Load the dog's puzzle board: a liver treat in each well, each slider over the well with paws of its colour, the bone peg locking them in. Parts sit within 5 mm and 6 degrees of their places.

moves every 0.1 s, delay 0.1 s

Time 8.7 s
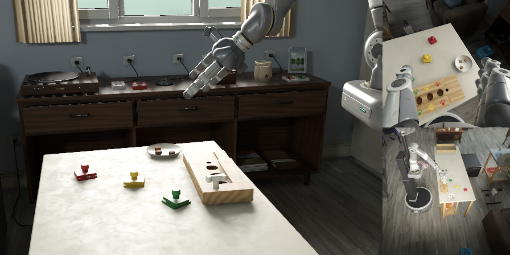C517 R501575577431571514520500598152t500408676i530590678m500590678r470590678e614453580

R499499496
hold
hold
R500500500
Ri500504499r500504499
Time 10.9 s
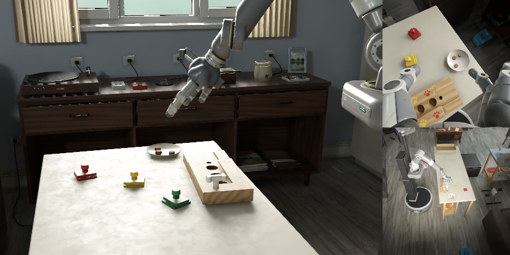C517 R488596594447582520536501593113t500427676i530625657m500564678r470625657e591467593

R479538528495512490500t500508499m500488500e467540526
R480538528495512490500t500509500m500488497e470544526
R480538527495512491500t500509500m500488492
R481537526495510493500t500510500m500487486
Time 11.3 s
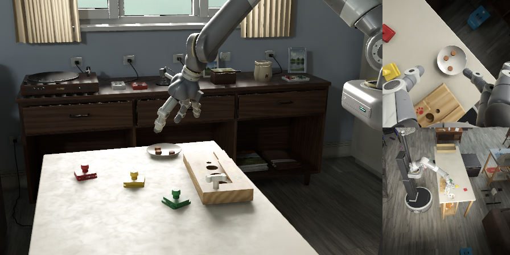C517 R478616608468592521555500584086t500437676i530625657m500547676r470625657e573490607

R482535525495508494500t500510500m500488486
R486528521497506496500t500510500m500489490
R489521515498504498500t500510495m500490495
R494511508t500512490m500491499
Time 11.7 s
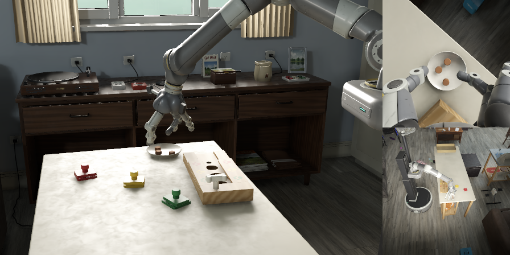C517 R471630617479596518564500577060t500448676i530625657m500531661r470625657e565507613

R498504504t500512486m500495500
Rt500513486m500495500
Rt500510491
R500499500500501500500t500508495
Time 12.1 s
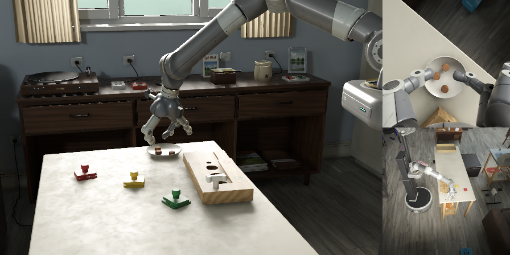C517 R470632619479596518564500577035t500465660i530625657m500523660r470625657e565509613

Rt500506499
Rt500505500
Rt500503501
R500503500500498500500t500505499i500498501m500494498r500498502
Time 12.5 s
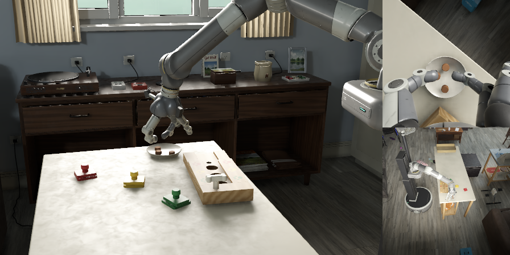C517 R470632619479596518565500576027t500471658i530625657m500522660r470625657e565509613

R498507502500496500500t500503500i500499500m500499500r500501500
R497511503500495500500t500504499i500499501m500495498r500499501
R497514503500495500500t500502500i500502499m500503501r500500499
R498514502500496500500
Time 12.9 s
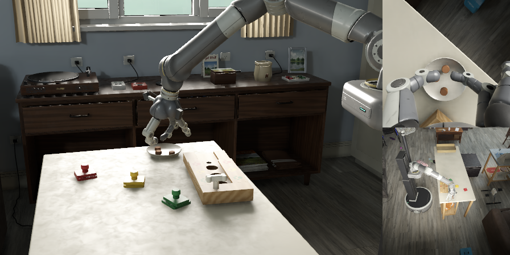C517 R469636620478596517560500580019t500476657i530624657m500518659r470623658e564513615

R499512500r500504496
R500508500r500503497
Ri500501499r500503497
Rr500503497
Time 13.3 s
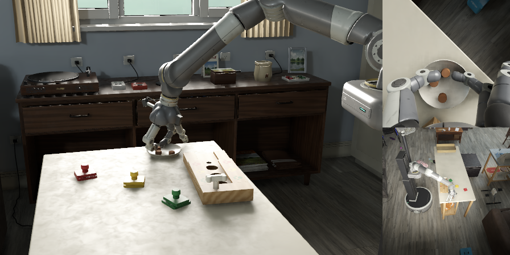C517 R469640620478596516558500581022t500476658i530624658m500521660r470621661e564515615

Rr500503497
R500500500i500502498r500503497
Rr500506495
R500501500
Rr500508493
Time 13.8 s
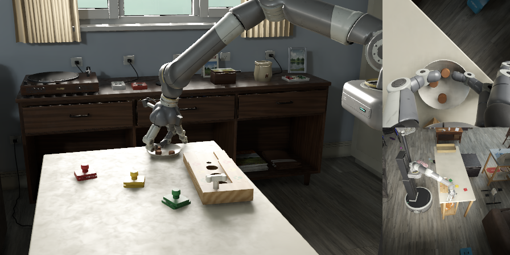C517 R469640620478596516558500581022t500476657i530623659m500521660r470622660e564516615

Rr500503497
hold
hold
Rt500505500i500502498m500495500
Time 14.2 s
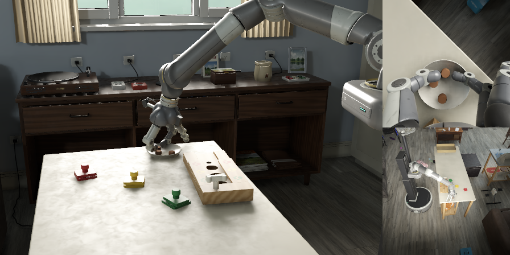C517 R469641620478596516558500581022t500476657i530623659m500522660r470624657e564516615

hold
Rm500495500
Rt500503500m500495500
Rt500499500i500502498m500498499r500499501
Rt500500499i500499501m500497498r500493506
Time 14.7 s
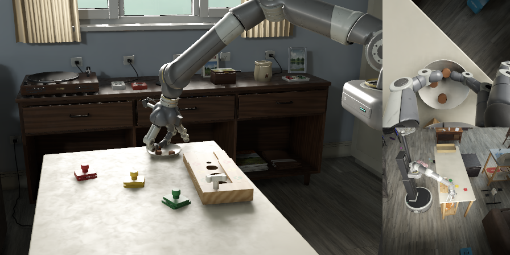C517 R469640620478596516558500581014t500480658i530622659m500517661r470625657e564515615

Ri500496503
Rt500503499i500495504m500496499r500492506
Ri500495504r500492506
Ri500494505r500492506
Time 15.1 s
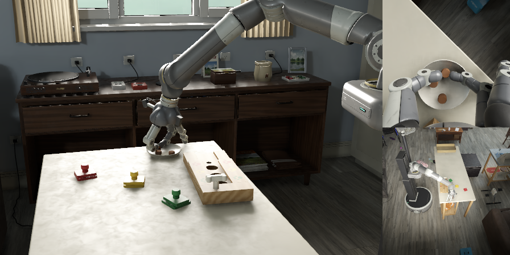C517 R469641620478596516558500581014t500479658i530617663m500516660r470617663e564516615

Rr500492505
R500495499500499501500i500498502r500493505
R500485498r500493504
R506477491500497500500i500501499r500494504
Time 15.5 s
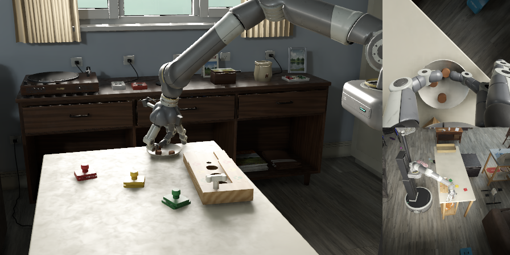C517 R469639620477596516557500582013t500480658i530613667m500516660r470610668e565513615

R513474479500494500500
R520476468500491500500
R524479463500489500500
R526483460500487499500
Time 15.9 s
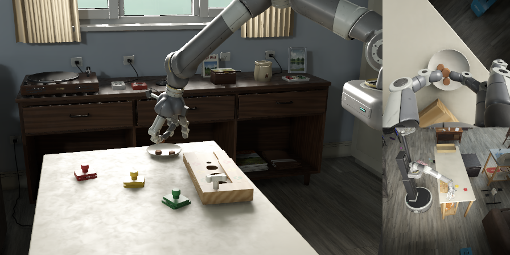C517 R474629612476596515550500586013t500480658i530610669m500516660r470606671e569503614

R526487459499485499500
R526489458499484499500
R527491458500483499500
R527492458500483499500e511485497
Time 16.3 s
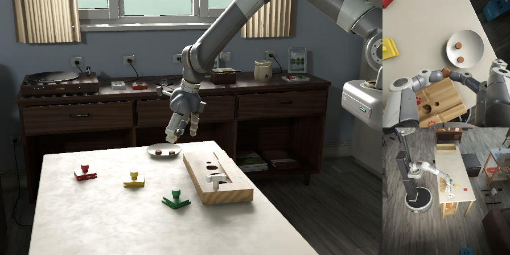C517 R485623593473596509530500595013t500480658i530610669m500516660r470605671e575491611

R527493457499483499500e510488498
R527495458499483499500e508489496
R527496458500483500500e506490494
R527497457500484500500
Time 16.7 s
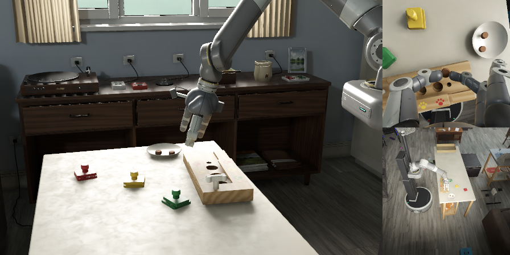C517 R498619574472596502504499600013t500480658i530610669m500516660r470605671e579485608

R526498457499485499500
R526502458499486499500
R526504458500487499500
R525510461500488499500
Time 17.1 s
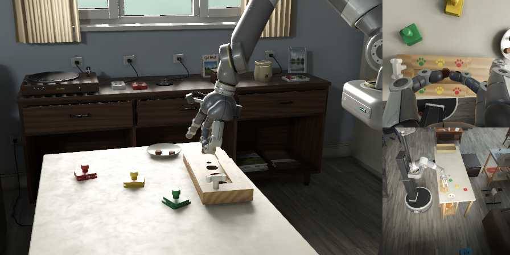C517 R509619555472596495480499598013t500480658i530610669m500516660r470605671e580480603

R521519466499490500500e484509490
R515524477499494500500e481515495
R506524490e482517499
R502518498
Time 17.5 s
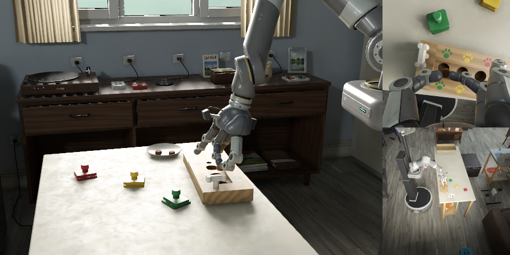C517 R519626541474596491466499594013t500480658i530610669m500516660r470605671e573483598

R500508500
R500501501
hold
hold
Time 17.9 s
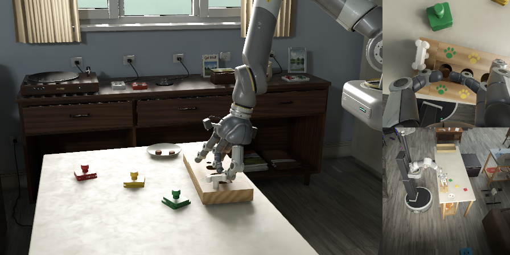C517 R519631540474596491466500594013t500480658i530610669m500516660r470605671e570487598

hold
R500505501
R500510502i500505496m500498499r500502499
R500508501t500502499i500506496r500504498
Ri500507495r500505497
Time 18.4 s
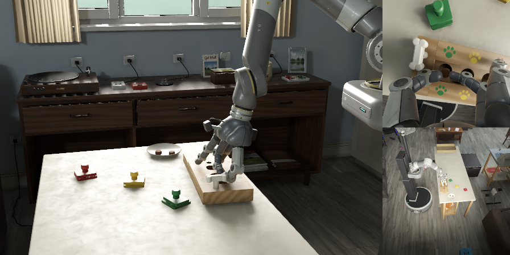C517 R519634540474596491466500594013t500480658i530610669m500516660r470607670e568489599

Rm500499499r500504497
Rt500501499i500504497r500504497
hold
Ri500499500m500499500r500500501
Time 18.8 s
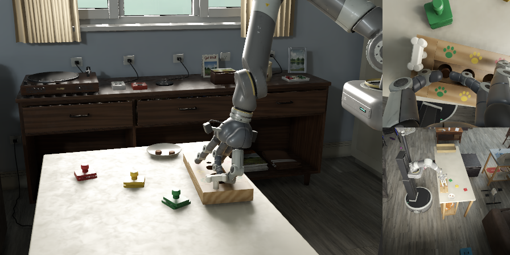C517 R519634540474596491466500594013t500480658i530617664m500517660r470611667e568489599

Rt500499500i500498502m500501500r500497502
Rt500497500m500502500r500497502
Rt500496500m500504500
Rt500495500m500505500
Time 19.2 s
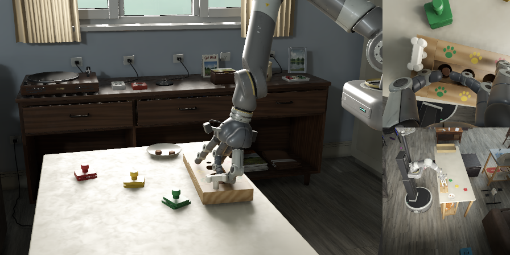C517 R519634540474596491466500594015t500479658i530616665m500517660r470610668e568489599

Rt500497500
hold
hold
hold
hold
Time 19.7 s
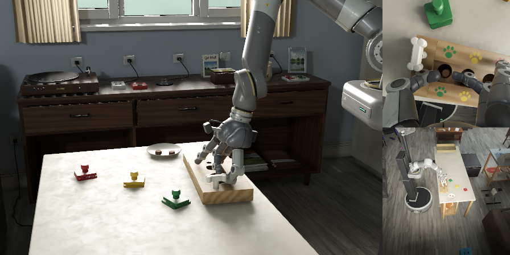C517 R519634540474596491466500594024t500475658i530615665m500522660r470610668e568489599

hold
R500490500
R499478502
R495471509500499500500i500503498m500501500r500504497e521480503
R488471518500497500500i500506495r500509493e523486514
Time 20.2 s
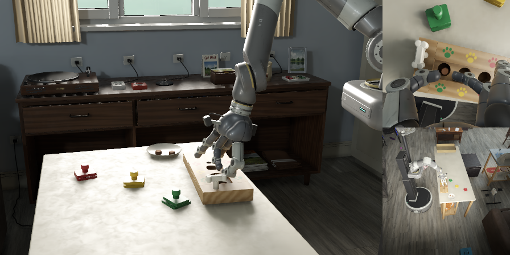C517 R519627541473596491466499594024t500475658i530615665m500522660r470610668e571485597

R480480531500496499500i500507494r500511492e519499525
R474491539500496499500r500510492e514512533
R472499542500496500500r500506495e510521537
R471502543500495500500i500505496e507526536
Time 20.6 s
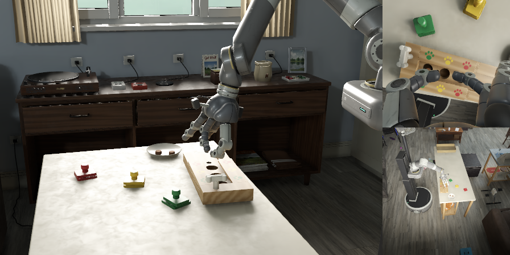C517 R509620555474596490461499592025t500475658i530620661m500523660r470622659e580483607

R472504543500494500500r500504496
R472506542500494500500
R472507542500494500500
R473508542500494500500r500503497
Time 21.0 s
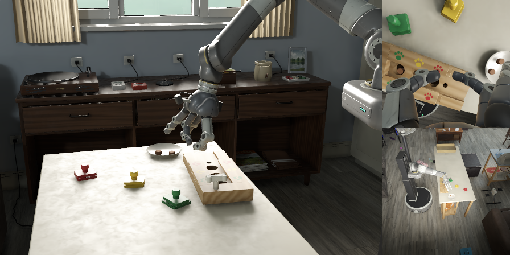C517 R497622574476596487452500588025t500475658i530624657m500523660r470621660e582496622

R473509542500495501500
R472509541500495501500
R472510541500495500500r500503497
R473511541501495500500
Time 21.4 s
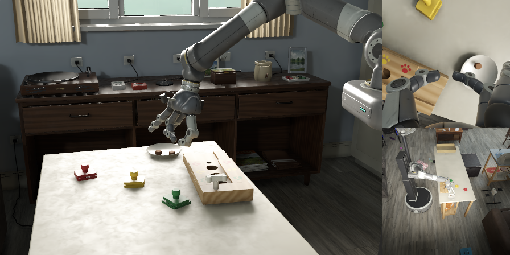C517 R483627595478596484444501583025t500475658i530625657m500523660r470620661e582515633

R475511539501496501500
R477511535500497501500r500503497
R482509527
R487506518501499501500r500503497
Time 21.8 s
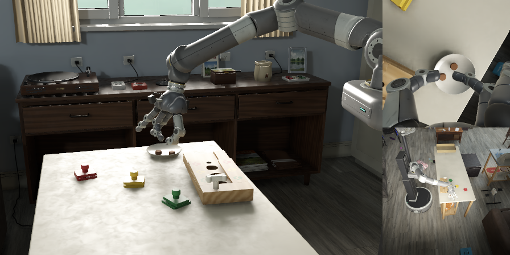C517 R474631610479596483440501580025t500475658i530625657m500523660r470619662e580526634

R493503509r500506494
hold
hold
hold
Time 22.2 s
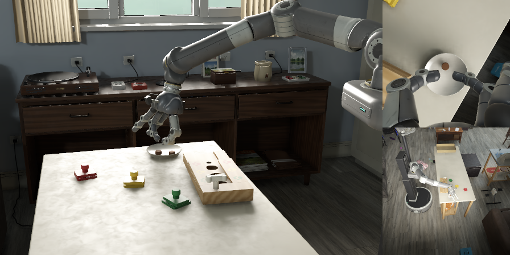C517 R471632613478596483439500579025t500475658i530625657m500523660r470619662e578530634

R496508497
R493517495
R494520495
R498516498
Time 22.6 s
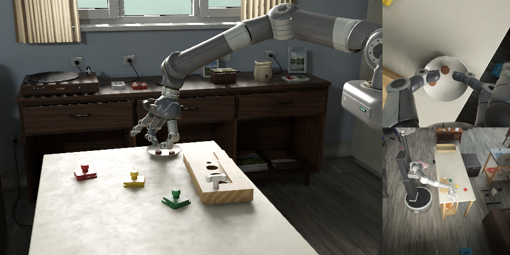C517 R469638611478596483439500579025t500475658i530625657m500523660r470619662e575534633

R501509500
hold
R500501500
Rt500501500
Rt500504500m500495500
Rt500505500
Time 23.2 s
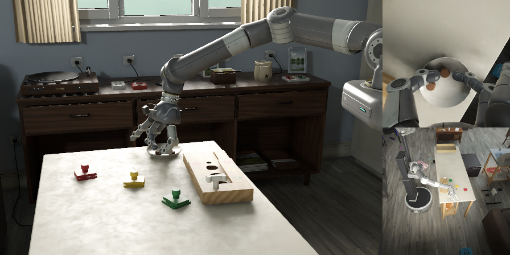C517 R469640612478596483439500579025t500475658i530625657m500523660r470619662e575535633

Rm500495500
Rt500503500m500495499
Rt500503500m500495500
Rt500499499m500498499
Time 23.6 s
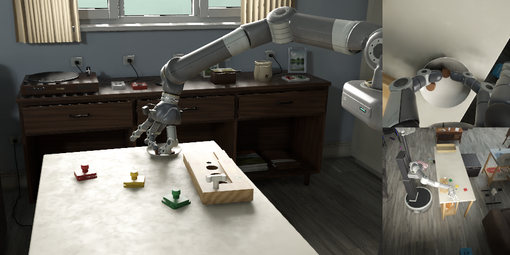C517 R469641611478596484439500579015t500479658i530625657m500517660r470619662e575535633

Rt500500498i500496503m500497498r500502498
Ri500493506r500499500
Rt500503499i500493506m500496499r500498502
Ri500492506m500497499r500499501
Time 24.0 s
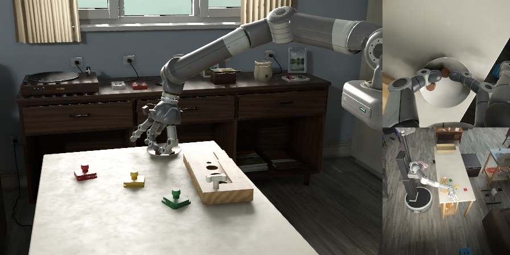C517 R469641611478596484439500579014t500478657i530621660m500516660r470617664e575535633

Ri500492506
Ri500494505r500500499
Ri500494504r500499500
R500498500i500497502r500499501
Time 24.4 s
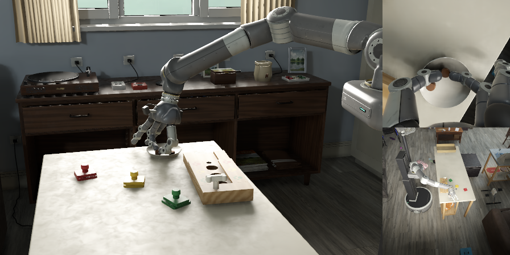C517 R469641611478596484439499579014t500479658i530612667m500516660r470614666e575535633

R500490500i500500499r500494504
R502481497500501500500i500499500r500494504
R509476489500503500500i500497501r500499500
R517475480500504500500i500496502
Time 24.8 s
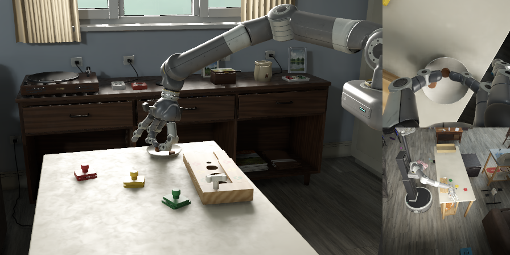C517 R470635610477596484440499580014t500479658i530609669m500516660r470605672e577529633

R524480472501505500500
R528486466501506500500
R530492464500507500500
R531495464500508500500
